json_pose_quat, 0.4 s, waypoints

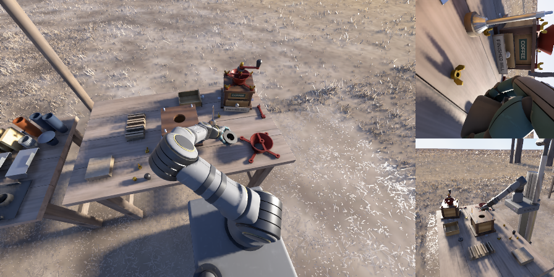R 463 -54 848, -28 -53 -80, 90 -43 -3, 52, tips 13 9 104, 18 73 105, 3 74 106. Base. Head -11 54. Camera 12 145 1526, 57 -12 -81, -20 -98 0
{"arm": {"position": [0.463, -0.054, 0.848], "rotation": [0.154, 0.800, 0.510, -0.274], "gripper": 0.052, "thumb": [0.013, 0.009, 0.104], "index": [0.018, 0.073, 0.105], "middle": [0.003, 0.074, 0.106]}, "base": [0.000, 0.000, 0.000], "head": [-0.200, 0.948]}

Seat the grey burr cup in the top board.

{"arm": {"position": [0.417, -0.020, 0.826], "rotation": [0.261, 0.728, 0.522, -0.360], "gripper": 0.038, "thumb": [0.014, 0.044, 0.095], "index": [0.017, 0.048, 0.101], "middle": [0.003, 0.060, 0.103]}, "base": [0.000, -0.001, 0.000], "head": [-0.200, 0.945]}
